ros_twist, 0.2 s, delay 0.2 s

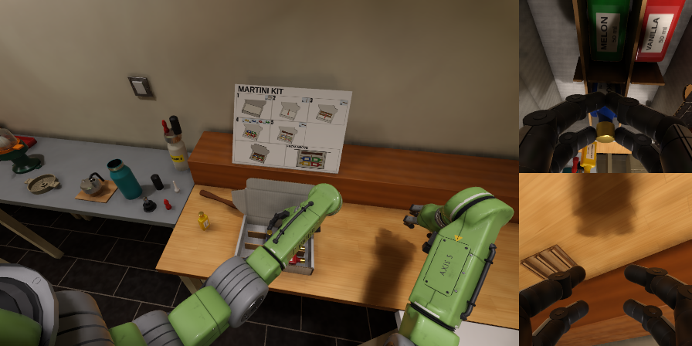R 522 -406 1060, 45 -22 -87, 49 87 3, 34, tips 18 -25 147, 18 25 146, -18 25 146, -18 -25 146. L 494 20 939, 0 50 -87, -100 0 0, 0, tips 18 6 147, 18 -7 147, -18 -15 146, -18 16 146. Base. Camera 113 11 1630, 69 11 -72, 15 -99 0

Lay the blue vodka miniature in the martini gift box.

right_twist: {linear: {x: 0.001, y: -0.002, z: -0.001}, angular: {x: 0.00, y: 0.00, z: 0.00}}
right_gripper: {position: 0.034}
right_thumb: {thumb_x: 0.000, thumb_y: 0.000, thumb_z: 0.000}
right_index: {index_x: 0.000, index_y: 0.000, index_z: 0.000}
right_middle: {middle_x: 0.000, middle_y: 0.000, middle_z: 0.000}
right_ring: {ring_x: 0.000, ring_y: 0.000, ring_z: 0.000}
left_twist: {linear: {x: 0.002, y: 0.029, z: 0.005}, angular: {x: -0.45, y: 0.02, z: 0.00}}
left_gripper: {position: 0.000}
left_thumb: {thumb_x: 0.000, thumb_y: 0.000, thumb_z: 0.000}
left_index: {index_x: 0.000, index_y: 0.000, index_z: 0.000}
left_middle: {middle_x: 0.000, middle_y: 0.000, middle_z: 0.000}
left_ring: {ring_x: 0.000, ring_y: 0.000, ring_z: 0.000}
cmd_vel: {linear: {x: 0.000, y: 0.000}, angular: {z: 0.00}}
